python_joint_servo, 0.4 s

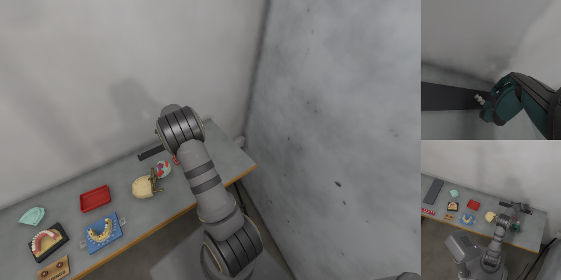R joints 4 43 -14 92 -31 16 59, 578 -177 27, 0 0 -100, 74 -67 -1, 9, tips 15 24 91, 15 55 91, 6 37 62. Torso joints 537. Base. Head -39 48. Camera 2 108 688, 52 -43 -74, -63 -78 0
arm.servo_j([0.074, 0.756, -0.246, 1.605, -0.549, 0.271, 1.027])
arm.gripper.move(0.009)
arm.move_thumb(0.015, 0.024, 0.091)
arm.move_index(0.015, 0.055, 0.091)
arm.move_middle(0.006, 0.037, 0.062)
torso.move(0.537)
base.move(0.000, 0.000, 0.000)
head.move(-0.682, 0.830)

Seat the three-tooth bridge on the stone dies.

arm.servo_j([0.071, 0.773, -0.248, 1.589, -0.544, 0.275, 1.034])
arm.gripper.move(0.008)
arm.move_index(0.015, 0.054, 0.091)
